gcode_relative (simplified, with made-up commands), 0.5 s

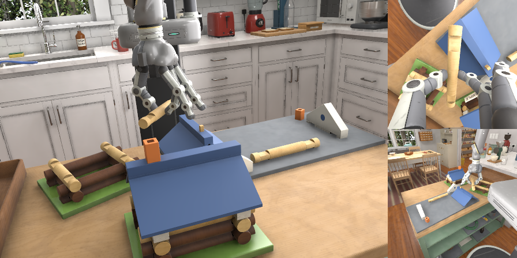R 517 56 155, 0 2 -100, 38 93 2, 18, tips 0 -22 175, 30 103 173, 0 20 177, -30 95 177. Base. Camera 1346 147 410, -93 -1 -36, 2 100 -7

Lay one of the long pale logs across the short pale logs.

G91 G1 X34.0 Y-114.7 Z-8.0 A0.0 B-0.2 C-17.3 S3.6
